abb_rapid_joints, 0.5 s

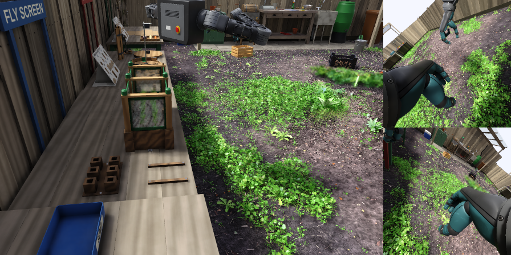R joints 67 46 -64 126 54 -81 47, 479 -87 1089, 1 0 -100, 90 44 1, 44, tips 15 17 124, 24 76 125, 7 76 125, -10 40 66. L joints 80 78 -72 124 102 -61 -16, 439 229 1117, 1 -1 -100, -49 87 -1, 44, tips 15 -17 124, 24 -76 125, 6 -77 126, -10 -40 66. Torso joints 399. Base. Camera -1269 -1506 1481, 59 65 -47, 74 -67 2
T_ROB_R: MoveAbsJ [67.0,46.3,-64.1,125.6,54.2,-80.8,46.7], vmax, fine, tool0;
T_ROB_R: g_MoveTo 44.3;
T_ROB_R: Set_thumb [15.1,17.0,124.3];
T_ROB_R: Set_index [23.8,76.4,125.4];
T_ROB_R: Set_middle [6.7,76.1,125.1];
T_ROB_R: Set_ring [-10.1,40.1,65.7];
T_ROB_L: MoveAbsJ [79.7,77.9,-72.5,124.5,102.0,-61.1,-15.8], vmax, fine, tool0;
T_ROB_L: g_MoveTo 43.9;
T_ROB_L: Set_thumb [15.2,-17.3,124.1];
T_ROB_L: Set_index [23.7,-75.9,125.2];
T_ROB_L: Set_middle [6.5,-76.6,125.5];
T_ROB_L: Set_ring [-9.8,-40.0,66.2];
Set_torso [399.4];
Set_base [0.0,0.0,0.0];

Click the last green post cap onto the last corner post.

T_ROB_R: MoveAbsJ [67.0,46.3,-64.1,125.7,54.1,-80.7,46.8], vmax, fine, tool0;
T_ROB_R: g_MoveTo 44.0;
T_ROB_R: Set_thumb [15.1,17.6,124.2];
T_ROB_R: Set_index [23.7,76.3,125.4];
T_ROB_R: Set_middle [6.7,76.0,125.2];
T_ROB_R: Set_ring [-10.1,40.2,64.9];
T_ROB_L: MoveAbsJ [79.8,77.8,-72.5,124.5,102.0,-61.2,-15.8], vmax, fine, tool0;
T_ROB_L: g_MoveTo 44.2;
T_ROB_L: Set_thumb [15.2,-17.6,124.1];
T_ROB_L: Set_index [23.4,-76.6,126.0];
T_ROB_L: Set_middle [6.4,-77.0,124.9];
T_ROB_L: Set_ring [-9.9,-40.3,65.4];
Set_base [0.0,0.0,14.2];
